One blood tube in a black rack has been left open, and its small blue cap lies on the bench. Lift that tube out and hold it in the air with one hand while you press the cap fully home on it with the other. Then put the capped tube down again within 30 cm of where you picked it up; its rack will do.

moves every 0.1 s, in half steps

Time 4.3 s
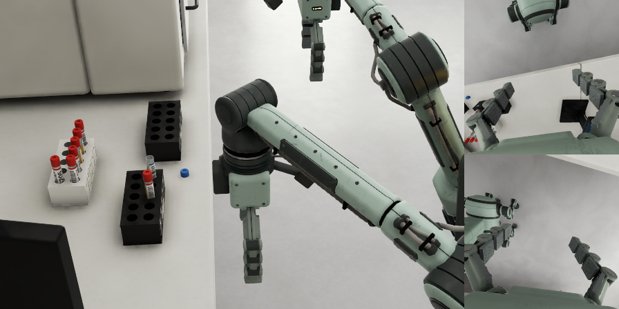C537 R530675556500600500496500600116e559634478 L499682437500600500504500400116e556637376

R500500500500500500460 L500500500500500500460
R490502497500500503460 L498504507504494499460
R475506494499500506460 L493508521512486496460
R459512489501500507500 L491512530519480495500
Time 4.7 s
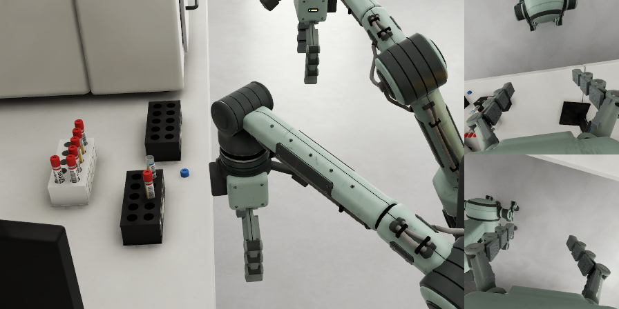C537 R527676555497600500496500600102e558634478 L498683440502600506512506401114e555638376

R444514488500500510460 L488514537522476495500
R440514486499500511460e489506496 L490514539523474494460
R440516486499500511460e492504496 L488516540525472493460
R440516486499500511465e489508496 L487516538526472495460
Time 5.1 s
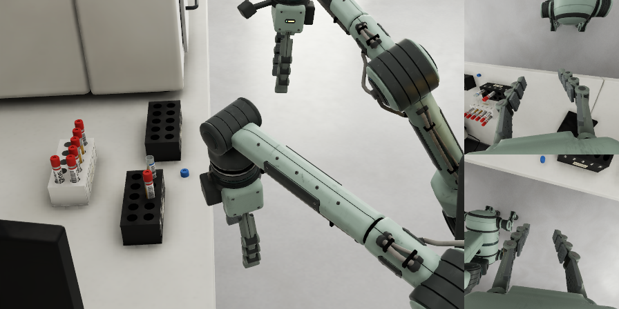C537 R513680552489599499496500600045e555636477 L495687449503597525533522408063e552640374

R439516484499500511500e488510494 L488514537526472495460
R438516485501500512500e487508493 L488514540526472495471
R438514485500500513500 L488514540525472496500
R439514484500500513500 L487514538523472494500e500502487
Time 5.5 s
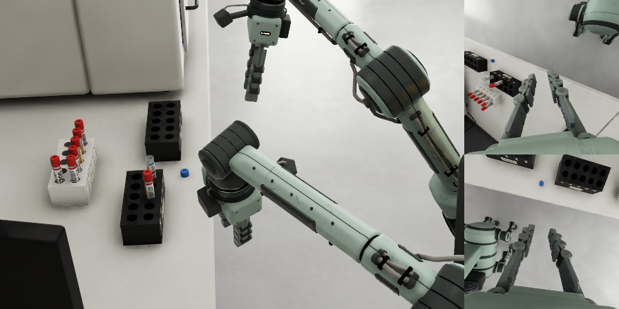C537 R499683549481598499496500600032e552638476 L492690458499590543553537423026e551641370

R440516486499500511500 L488514540525472493500e501502489
R439518487499500511500 L488514540526472495500e500502484
R442522487500500513500 L487514538526472495500e500502484
R443526486501500512500 L488514537526474495500
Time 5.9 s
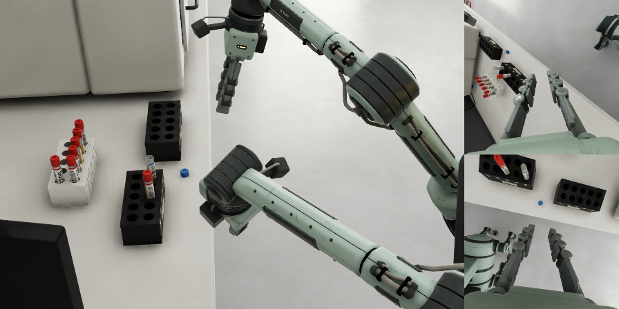C537 R486688546473596499496500600032e548640475 L490693467493580559569547445026e551642368

R446530486501500512500 L488514537525474496500
R449536490499500511500 L487514538523472494500
R453540492499500511500 L487512538523472494500
R458546492500500513500e491508495 L487512538526472495500
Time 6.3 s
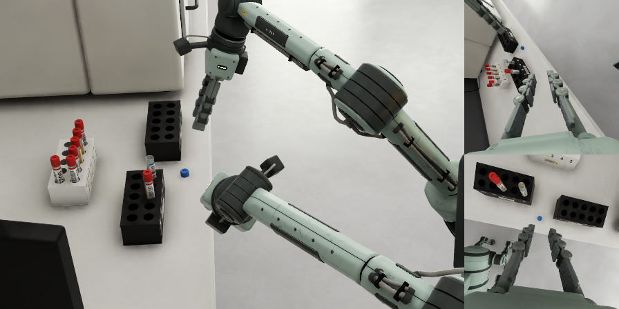C537 R475696544465594498496500600032e544644474 L487696476482569570581551470026e550642367

R464550493500500513500e493506495 L487514538526472495500
R471554495500500510500e489510496 L488514537523472494500
R475558497501500507500e486512496 L487514538523472494500
R480556498 L487514538525472496500
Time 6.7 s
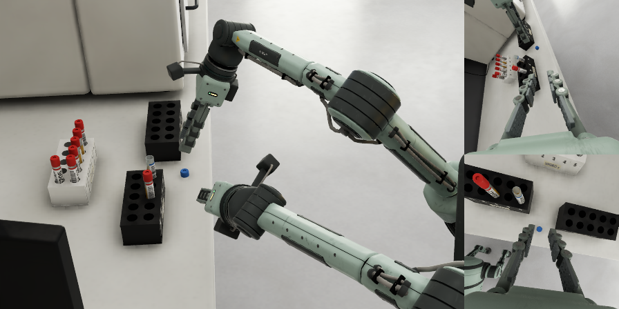C537 R468709543459591499496500600032e541646473 L484699484469556577587550499026e550642370

R486550498500500503500 L488514537525472496500
R492540499 L488514537525474493500
R494524499 L486514537525474493500
R497514500 L489514534522474495500
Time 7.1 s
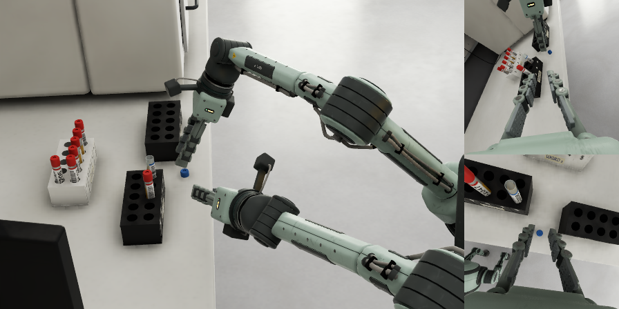C537 R466716542458591498496500600032e539648473 L481703493455543578586544526026e548642376

L491512530518478496500
R500502500 L495508519513486497500
hold
L500500500
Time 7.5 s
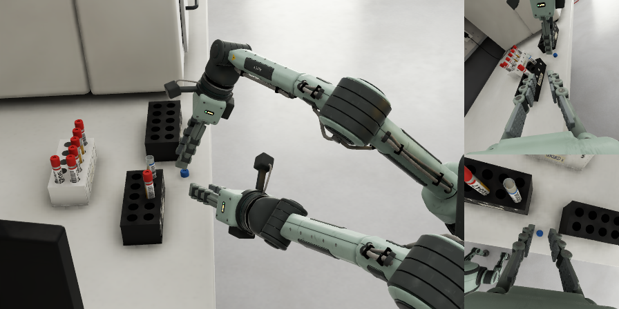C537 R466717542458591498496500600032e538648473 L480704496449538577584540537026e548643382

L500498500500500500500
hold
R500508500
R502518499
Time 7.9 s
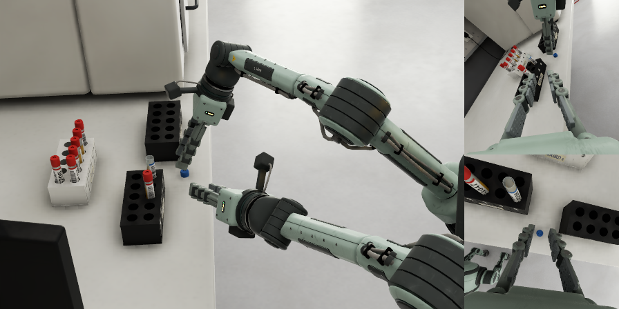C537 R466718542458591498496500600032e538648473 L480704496449538577584540537026e548643382

R502524499
R500526500
R500524500
R500520500
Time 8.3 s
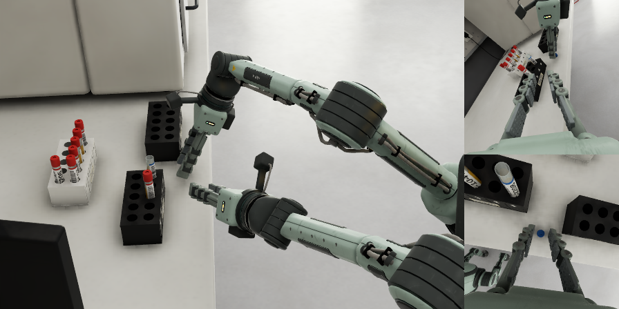C537 R466724542458591498496500600032e537650473 L480704496449538577584540537026e548643382

R500512500e501498502
hold
hold
R500500500500500500468
hold
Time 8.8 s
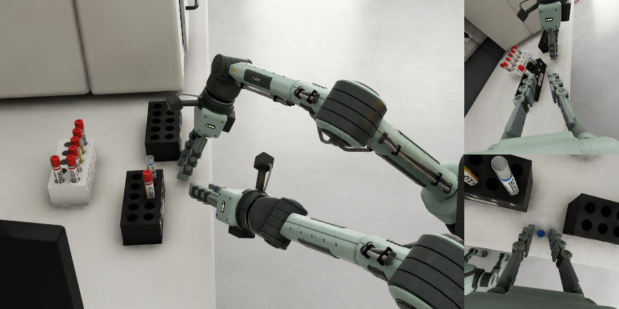C537 R466725542458591498496500600032e537650473 L480704496449538577584540537026e548643382

R500502500
hold
hold
hold
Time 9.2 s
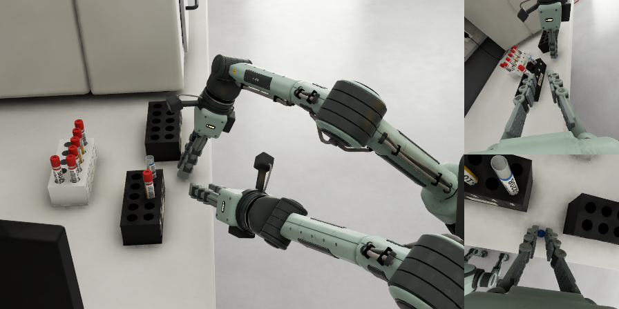C537 R466725542458591498496500600016e537650474 L480704496449538577584540537026e548643382

hold
hold
R500488500 L496506514507492499500
R500470500 L489510529515482496500
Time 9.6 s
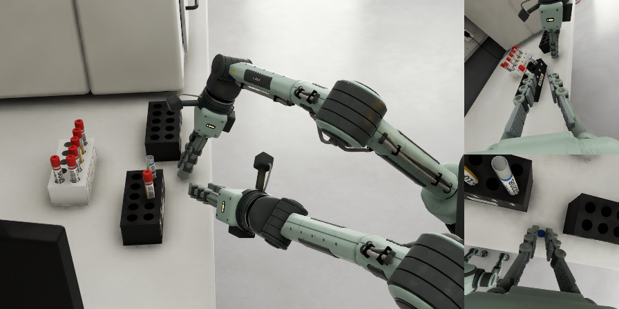C537 R466724542458591498496500600016e537649473 L479704497447536577583539540026e548643384

R500446500 L486516544519476495500
R500424500 L481518550522474495500e486522567
R500412500 L480520552523474494500e477534564
R500408500 L473518549523474494500e468546556
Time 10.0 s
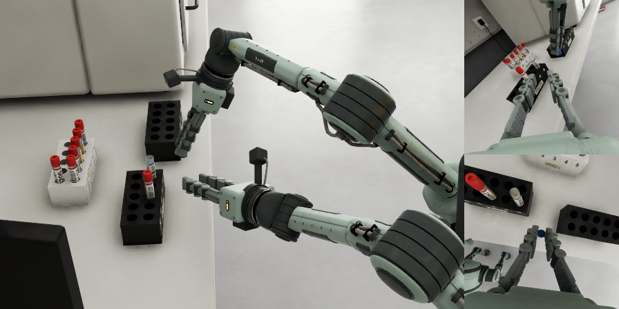C537 R466708542458591499496500600016e540647473 L475708508434527570575527560026e545648398

R500408500 L467516549523474494500e457560546
R500408500 L462516542525472496500e450572540
R497412500 L462514533525472496500e448578531
R498418501 L466510524523474494500e453576522
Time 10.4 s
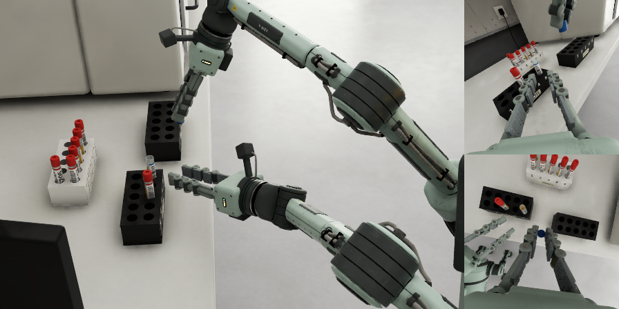C537 R466688542458591499496500600016e544643476 L467712517421518559561511578026e535662407

R500440500 L473506514519480495500e463566514
R500464500 L483504508513486497500e472552507
R499484498 L491500505509492498500e481536502
L496500501504496499500e487522500
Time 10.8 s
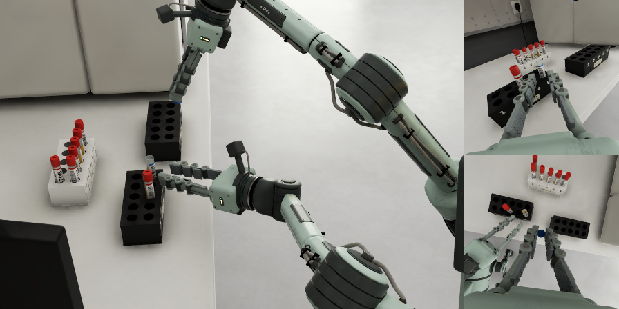C537 R466678542458591498496500600016e545642479 L463713519415515551552500586026e529674410

R500500500 Le493510498
hold
hold
L489502509e491520502
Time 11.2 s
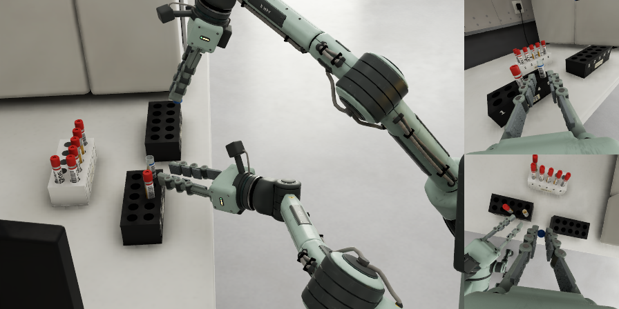C537 R466678542458591498496500600016e545642479 L463713519415514550551500586026e528675409

L476504514e484538505
L468508518e489538511
L468506520e492536516
L474502518e493534513
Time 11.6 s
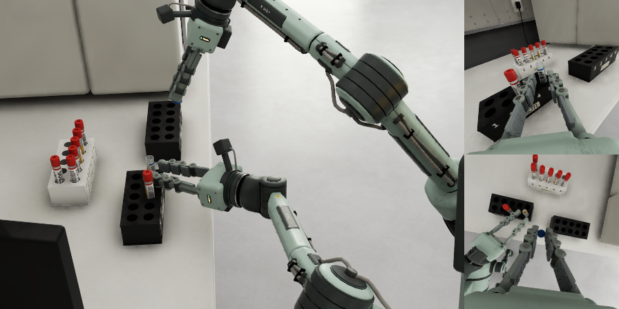C537 R466678542458591498496500600016e545642479 L456714523415515550551500586026e525683412

L479500512e495526509
L486500508e498516507
L492500506
L497500502
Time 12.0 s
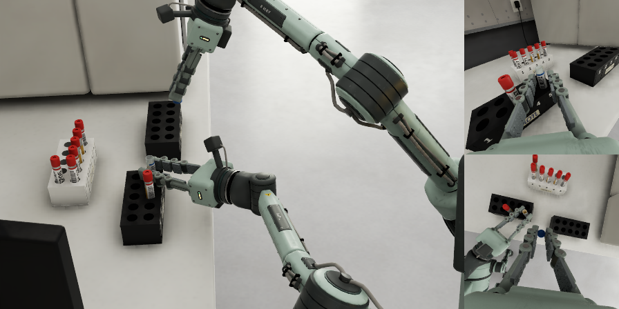C537 R466678542458591498496500600016e545642479 L453714525415514551551500586026e525687414

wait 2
L500500500500500500474
hold
L498500501
hold
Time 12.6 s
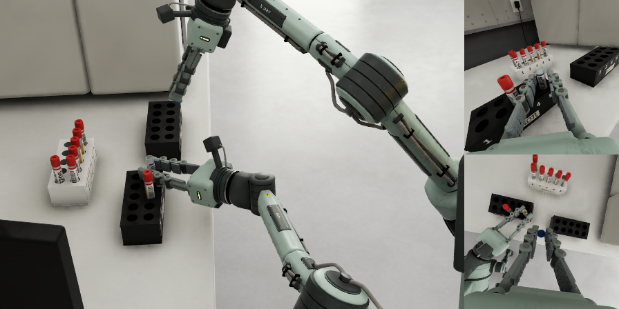C537 R466678542458591498496500600016e545642479 L452714526415514551551500586022e525688414

hold
hold
hold
hold
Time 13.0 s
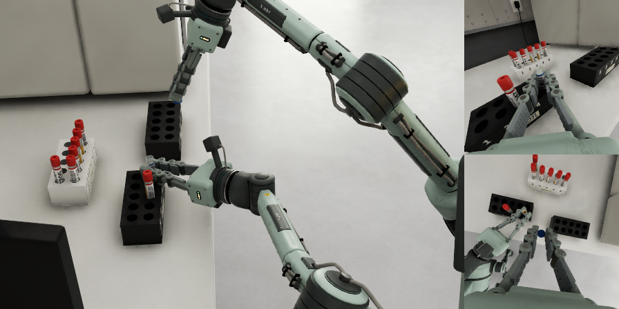C537 R466678542458591498496500600016e545642479 L452714526415514551551500586014e525688414

R489500489 L500488500
R476502473 L500474500
R460504455 L499464498
R450502446 L499460498
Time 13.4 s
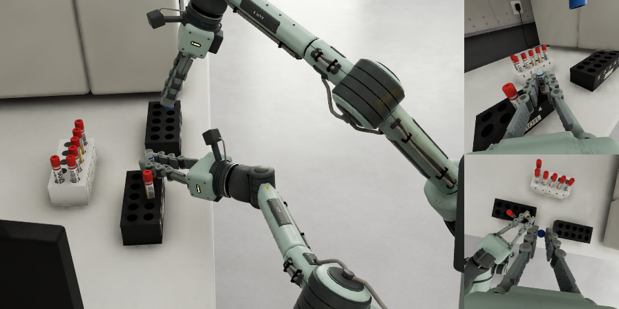C537 R461679536458591498496500600016e543644477 L452709526415514551551500586014e525685413

R453502450 L500458500
R466502463 L500458500
R477502475 L500460500
R486502483e500500497 L500462500
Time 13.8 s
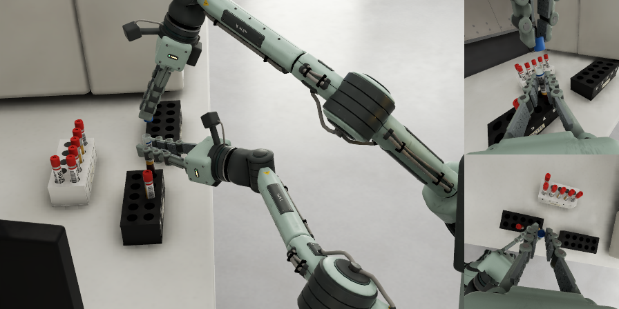C537 R453679528458591499496500600016e540647474 L452700525415514551551500586014e527681413

R494500492 L501472502
R499498498 L500482500
L500490500
hold
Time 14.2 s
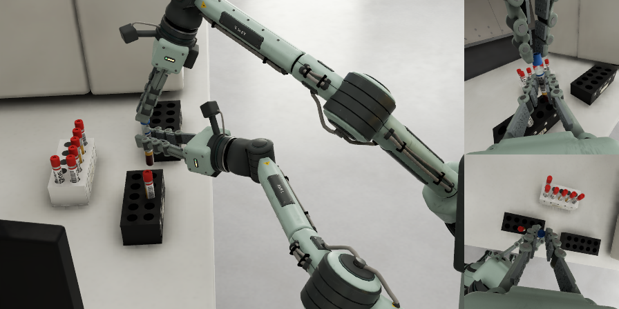C537 R452679526458591498496500600016e540647474 L452695526415514551551500586014e528679413

hold
hold
R499506498
R499512498
R498516501
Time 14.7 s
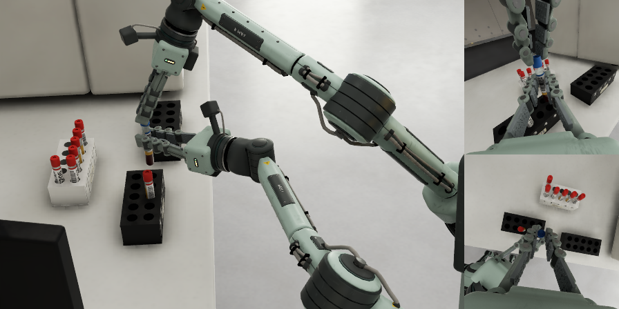C537 R452681526458591498496500600016e540647473 L452695525415514551551500586014e528679413

R500516500
R500516500
R500516500
R500518500
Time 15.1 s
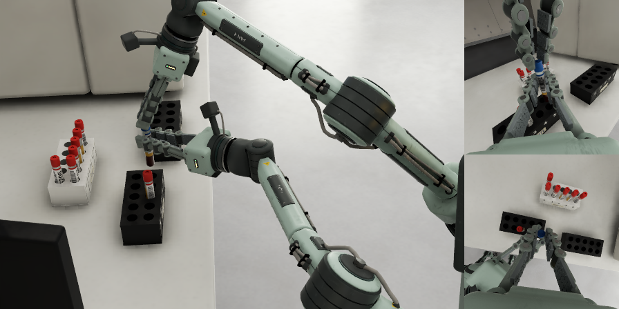C537 R452683526457590498496500600016e540647472 L452696526415515551551500586014e528679413

R499520498
R499520498
R500522500 L500490500
R500522500
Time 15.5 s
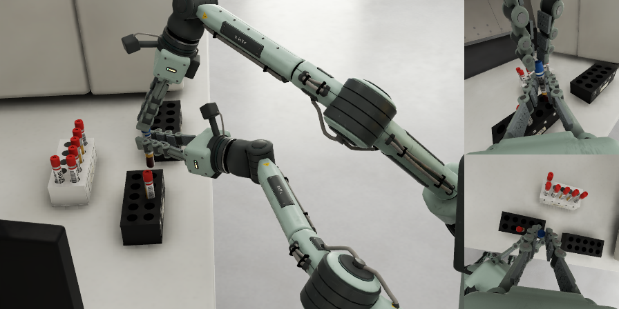C537 R452684526457590499496499600016e540648471 L452697526415515551551500586014e528679413

hold
R499512498
R499504498
R500500500
